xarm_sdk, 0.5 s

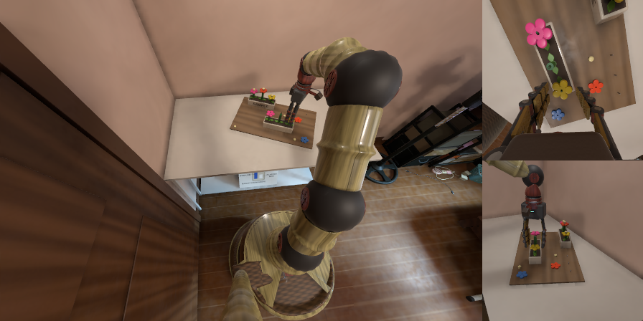R 622 -208 107, 0 0 -100, 70 -71 0, 57. Camera 44 177 730, 50 -9 -86, -18 -98 0
arm.set_servo_cartesian([622.3, -207.6, 107.1, -180.0, 0.2, 44.8])
arm.set_gripper_position(368)

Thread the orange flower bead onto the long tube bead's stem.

arm.set_servo_cartesian([667.7, -272.9, 106.4, -179.8, 0.2, 58.2])
arm.set_gripper_position(371)
